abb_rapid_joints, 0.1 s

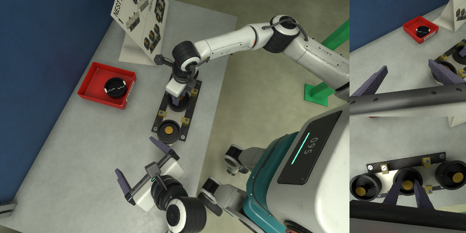R joints 89 8 -87 71 -92 93 -123, 516 -7 78, 0 0 -100, 9 -100 0, 39. L joints 83 79 -77 141 -125 71 62, 469 270 167, 70 -7 -71, -9 -100 0, 128. Torso joints 362. Base. Camera 360 260 725, 17 -28 -94, -77 -63 5
T_ROB_R: MoveAbsJ [89.1,7.9,-86.5,70.5,-92.1,92.7,-122.8], vmax, fine, tool0;
T_ROB_R: g_MoveTo 38.7;
T_ROB_L: MoveAbsJ [83.4,78.8,-77.2,140.7,-124.5,70.7,61.6], vmax, fine, tool0;
T_ROB_L: g_MoveTo 128.0;
Set_torso [362.3];
Set_base [0.0,0.0,0.0];

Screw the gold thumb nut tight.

T_ROB_R: MoveAbsJ [89.4,7.6,-87.0,70.3,-91.9,92.7,-149.2], vmax, fine, tool0;
T_ROB_R: g_MoveTo 18.7;
Set_base [0.0,-0.1,0.0];
